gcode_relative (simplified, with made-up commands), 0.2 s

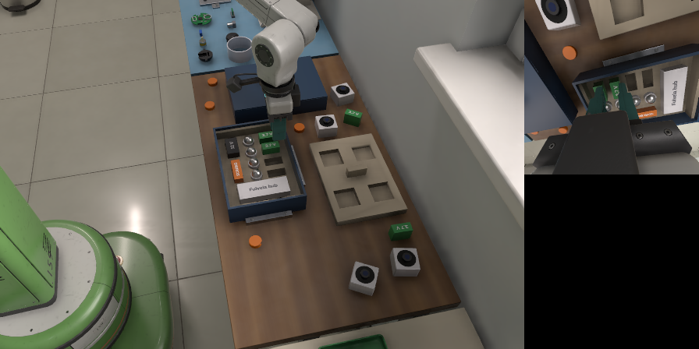R 593 22 83, 2 0 -100, -12 -99 -1, 24. Base. Camera 404 -672 832, 13 61 -78, 97 -24 -2

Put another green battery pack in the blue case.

G91 G1 X40.4 Y10.3 Z8.8 A-0.5 B-0.2 C-5.9 S34.0
